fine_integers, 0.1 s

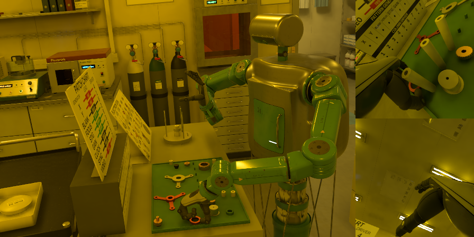R 377 -251 347, 93 0 36, -36 0 93, 96, tips 15 -12 123, 21 106 124, 4 106 125. L 577 209 7, -1 0 -100, -71 71 1, 19, tips 17 -23 107, 18 -69 107, 6 -44 64. Base. Camera 981 1134 702, -36 -88 -31, -91 40 -8
37665,-25121,34716,9304,9311,13625,9600,1503,-1208,12306,2122,10569,12423,404,10637,12531,57737,20911,653,12008,-28989,-73,1854,1696,-2298,10684,1761,-6875,10745,611,-4430,6379,0,0,0

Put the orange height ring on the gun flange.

37658,-25121,34736,9302,9309,13626,9600,1500,-1198,12309,2123,10560,12426,403,10630,12534,57793,20714,3753,12009,-29010,-35,352,1774,-2951,10432,1833,-6215,10595,611,-4505,6259,2,-4,2
